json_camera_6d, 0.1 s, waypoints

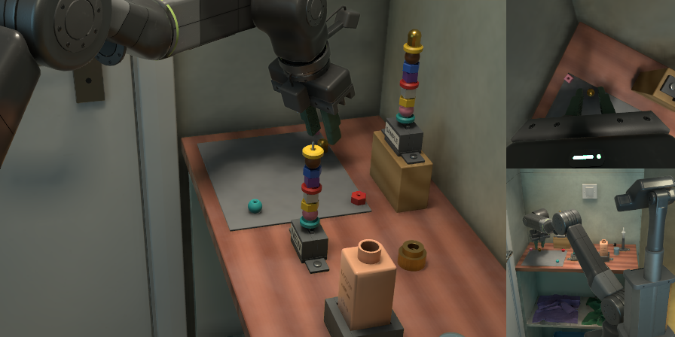R 101 -55 1201, 24 68 70, 72 36 -59, 28. Camera 1468, 0 -86 -51
{"arm": {"position": [0.101, -0.055, 1.201], "rotation": [0.651, -0.644, 0.402, 0.721, 0.360, -0.592], "gripper": 0.028}}

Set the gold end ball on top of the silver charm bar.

{"arm": {"position": [0.103, -0.045, 1.210], "rotation": [0.655, -0.642, 0.398, 0.715, 0.357, -0.601], "gripper": 0.028}}
